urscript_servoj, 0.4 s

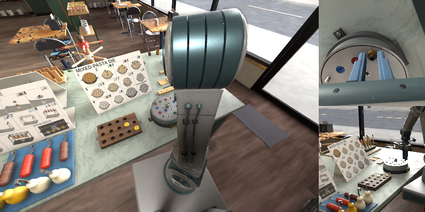R joints -42 9 -67 134 11 43 75, 365 -119 91, 0 -1 -100, -95 31 0, 19. Torso joints 440. Camera -3 127 627, 61 -19 -77, -30 -95 0
servoj([-0.7293, 0.1499, -1.1639, 2.3368, 0.1942, 0.7505, 1.3165])
rq_move(210)
set_torso([0.440])

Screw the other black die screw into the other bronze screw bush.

servoj([-0.5685, 0.1109, -0.9842, 2.3369, 0.1311, 0.7445, 0.5386])
